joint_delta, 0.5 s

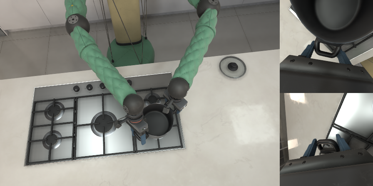R joints 86 1 -85 34 -112 66 -87, 1163 28 141, 45 1 -89, -74 -54 -39, 62. L joints 83 26 -78 60 80 -94 -21, 1023 214 137, -2 -1 -100, -81 -59 2, 68. Torso joints 762. Camera 1399 56 1123, -43 0 -90, 10 99 -5

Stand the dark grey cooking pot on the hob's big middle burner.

R502559499582503520518490 L505478496521495500542492
